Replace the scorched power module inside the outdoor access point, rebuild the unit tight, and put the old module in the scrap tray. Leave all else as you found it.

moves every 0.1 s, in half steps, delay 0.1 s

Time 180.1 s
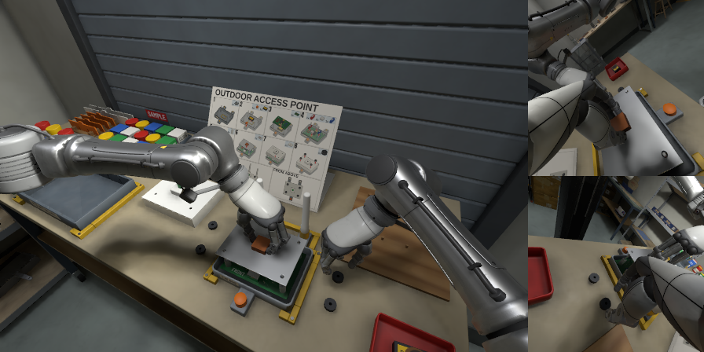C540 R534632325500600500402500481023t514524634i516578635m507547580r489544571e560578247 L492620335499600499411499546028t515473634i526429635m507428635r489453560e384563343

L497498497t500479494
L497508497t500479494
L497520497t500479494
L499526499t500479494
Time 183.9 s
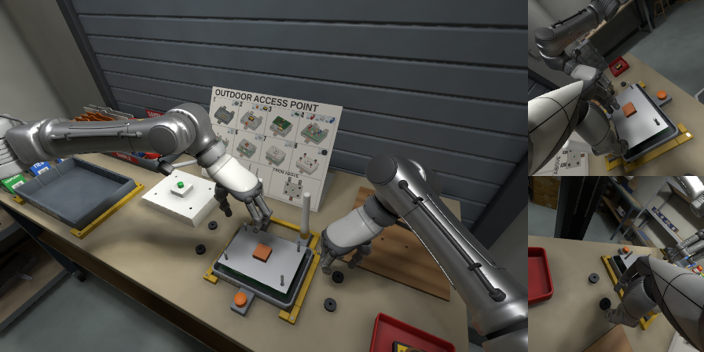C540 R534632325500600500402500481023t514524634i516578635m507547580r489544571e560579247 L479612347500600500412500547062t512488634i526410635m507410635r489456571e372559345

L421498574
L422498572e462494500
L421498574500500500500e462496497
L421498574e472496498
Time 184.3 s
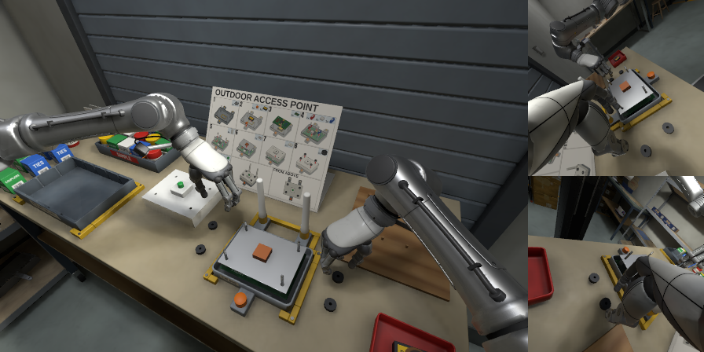C540 R534632325500600500402500481023t514524634i516578635m507547580r489544571e560579246 L462613364500600500412500547062t512488634i526410635m507410635r489456571e360559345

L418498574
L419498575
L421500574
L425502569
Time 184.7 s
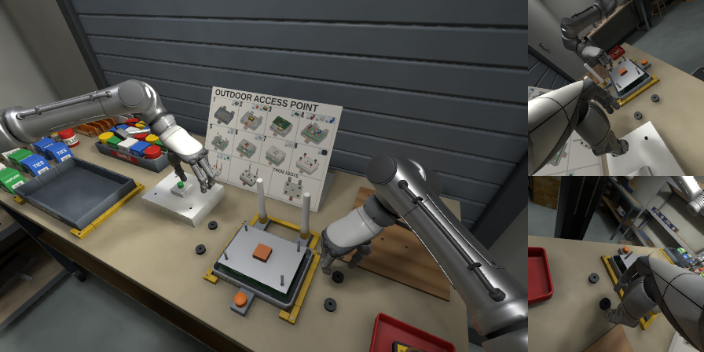C540 R534632325500600500402500481023t514524634i516578635m507547580r489544571e560578247 L445613381500600499412500547062t512488634i526410635m507410635r489456571e353558345

L438518555
L456532538
L477538519503500500500e514510502
L492530506e513510501
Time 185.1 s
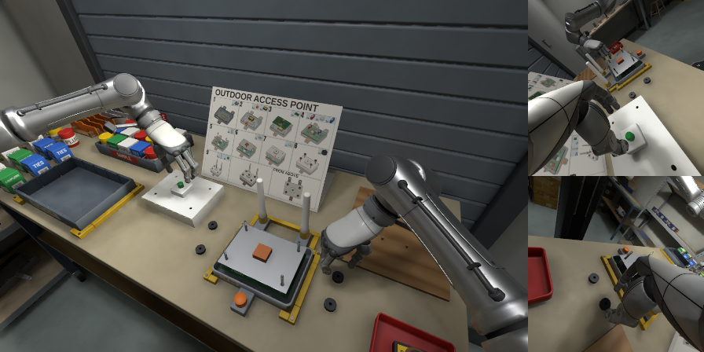C540 R533632325500600500402500481023t514524634i516578635m507547580r489544571e560578246 L432617393500600499412500547062t512488634i526410635m507410635r489456571e352560344

L497514500
L498504496500500500500
hold
hold
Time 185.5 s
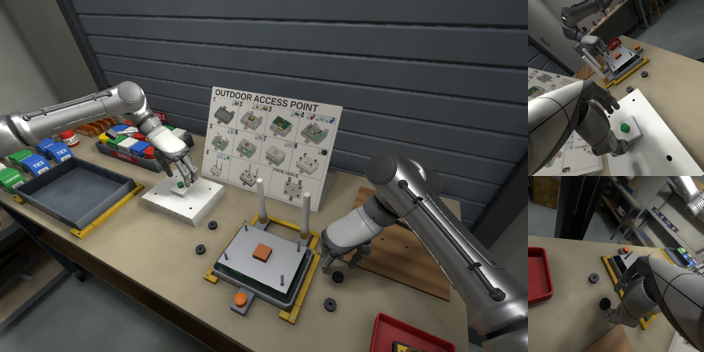C540 R534632325500600500402500481023t514524634i516578635m507547580r489544571e560578246 L431621394500600500412500547062t512488634i526410635m507410635r489456571e353561344

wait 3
L499508499
L499518499
L497530497500502500500
L497536497
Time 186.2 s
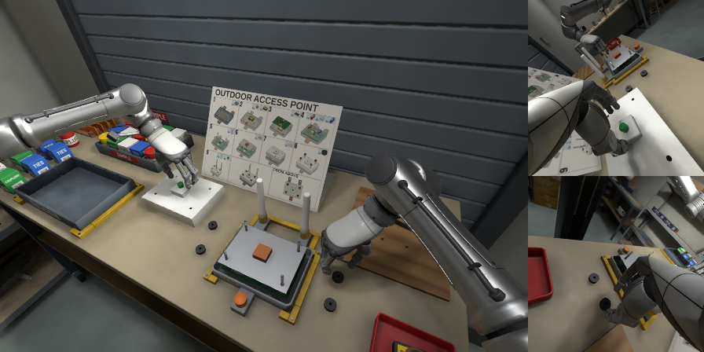C540 R534632325500600500402500481023t514524634i516578635m507547580r489544571e560578247 L431623395500600500412500547062t512488634i526410635m507410635r489456571e353562344

L497532497
L499522499501500501500
L499510499
L497502497
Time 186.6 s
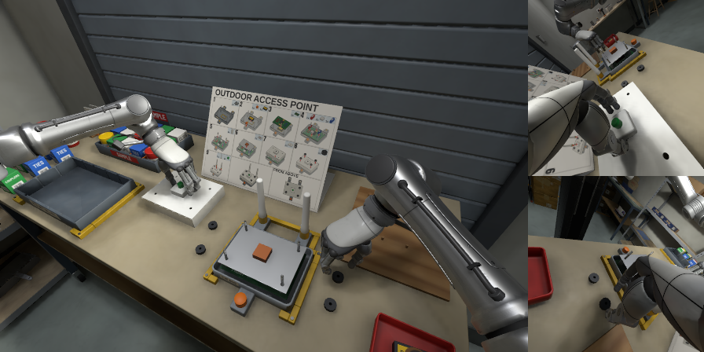C540 R534632325500600500402500481023t514524634i516578635m507547580r489544571e560578247 L431630395500600500412500548062t512488634i526410635m507410635r489456571e355566344

hold
hold
Lt500498500i500502500m500501500
Lt501495500i500505500m500505500
Li500505500
